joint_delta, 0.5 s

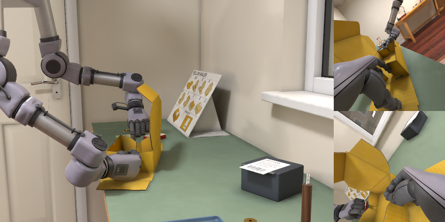R joints -8 6 63 114 -54 -28, 353 -73 862, 10 99 -1, 97 -10 -22, 0, tips 12 44 124, 20 47 124, 5 45 63, -12 43 56, -28 40 51. L joints 0 8 80 60 -81 -95, 365 173 834, 3 -24 -97, -9 97 -24, 50, tips 15 -2 125, 24 -90 126, 5 -44 74, -11 -40 66, -27 -38 59. Torso joints 724. Base. Camera 366 -1242 1180, 8 98 -16, 100 -9 -1

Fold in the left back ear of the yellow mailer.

R503501478504496491500t505516494i499488494m500500500r500499500l500500500 L431486563528507497501t500500500i500498500m500500500r500501500l500500499 T499 B500500500
